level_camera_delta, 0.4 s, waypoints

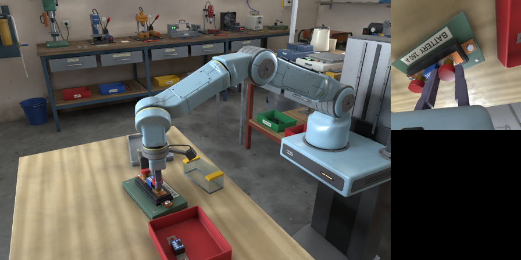R -110 472 693, 0 100 0, 28 0 -96, 28. Base. Camera 1399, -1 42 91, 100 2 0

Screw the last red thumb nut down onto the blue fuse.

R490501503499604498472 B500500500
